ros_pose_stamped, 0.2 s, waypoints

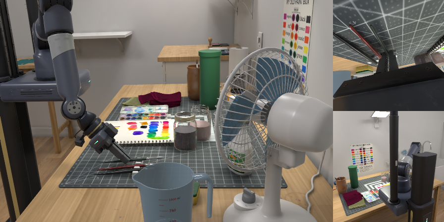R 418 -379 30, 66 1 -75, -2 100 -1, 7. Base. Camera 634 -1318 488, -8 95 -31, 100 7 -4
pose: {position: {x: 0.4177, y: -0.3795, z: 0.0304}, orientation: {x: -0.012, y: 0.934, z: 0.001, w: 0.356}}
gripper: {position: 0.0068}
base: {forward: 0.0000, left: 0.0000, turn_left: 0.000}

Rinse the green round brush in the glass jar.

pose: {position: {x: 0.4172, y: -0.3796, z: 0.0238}, orientation: {x: -0.011, y: 0.935, z: 0.001, w: 0.356}}
gripper: {position: 0.0178}
